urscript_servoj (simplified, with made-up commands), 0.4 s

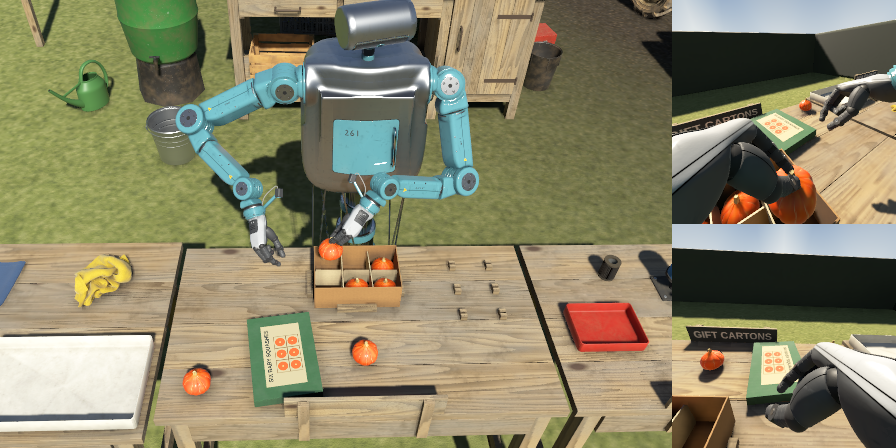R joints 2 69 -34 122 15 -32 102, 409 -262 168, 21 58 -79, 94 -34 0, 10, tips 15 29 125, 15 65 126, 7 43 74. L joints 26 16 -63 115 13 -60 72, 343 -103 178, -13 -60 -79, -97 23 0, 0, tips 16 -35 124, 16 -55 125, 7 -45 65. Torso joints 425. Base. Camera 1632 -174 1468, -72 4 -69, 4 100 2
right: servoj([0.0327, 1.2090, -0.5956, 2.1348, 0.2565, -0.5522, 1.7729])
right: rq_move(229)
right: set_thumb([0.015, 0.029, 0.125])
right: set_index([0.015, 0.065, 0.126])
right: set_middle([0.007, 0.043, 0.074])
left: servoj([0.4526, 0.2822, -1.0982, 1.9989, 0.2213, -1.0523, 1.2630])
left: rq_move(255)
left: set_thumb([0.016, -0.035, 0.124])
left: set_index([0.016, -0.055, 0.125])
left: set_middle([0.007, -0.045, 0.065])
set_torso([0.425])
set_base([0.000, 0.000, 0.0000])

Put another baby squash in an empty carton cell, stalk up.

right: rq_move(228)
right: set_middle([0.007, 0.044, 0.074])
left: servoj([0.4547, 0.2736, -1.1143, 2.0001, 0.2341, -1.0492, 1.2450])
left: set_thumb([0.016, -0.041, 0.122])
left: set_index([0.017, -0.049, 0.123])
